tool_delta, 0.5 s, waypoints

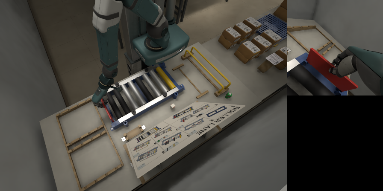R -258 764 318, 3 100 -10, -81 -4 -59, 2, tips 16 37 124, 21 55 125, 3 54 125. Base. Camera 902, -3 90 44, 100 3 0

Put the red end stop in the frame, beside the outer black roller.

R499500513500500500498t501520492i499490496m501494497 B500500500
